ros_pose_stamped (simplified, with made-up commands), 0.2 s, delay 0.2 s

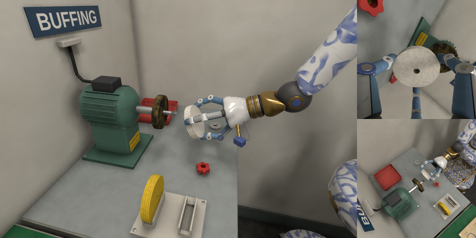R 608 -27 128, 90 -5 -43, 43 -2 90, 92, tips 0 -54 147, 47 27 147, -48 27 146. Base. Camera 539 464 427, 21 -83 -51, -97 -25 0
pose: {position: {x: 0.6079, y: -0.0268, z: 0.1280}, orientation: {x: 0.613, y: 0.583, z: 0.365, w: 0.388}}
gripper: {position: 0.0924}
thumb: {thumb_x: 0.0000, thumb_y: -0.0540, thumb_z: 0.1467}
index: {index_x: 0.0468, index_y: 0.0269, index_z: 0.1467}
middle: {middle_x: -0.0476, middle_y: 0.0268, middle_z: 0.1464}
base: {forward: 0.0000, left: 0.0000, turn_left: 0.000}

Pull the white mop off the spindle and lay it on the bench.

pose: {position: {x: 0.5983, y: -0.0454, z: 0.1075}, orientation: {x: 0.677, y: 0.618, z: 0.269, w: 0.295}}
gripper: {position: 0.0777}
thumb: {thumb_x: 0.0000, thumb_y: -0.0314, thumb_z: 0.1437}
index: {index_x: 0.0178, index_y: 0.0089, index_z: 0.1407}
middle: {middle_x: -0.0180, middle_y: 0.0105, middle_z: 0.1405}
base: {forward: 0.0002, left: 0.0000, turn_left: 0.000}
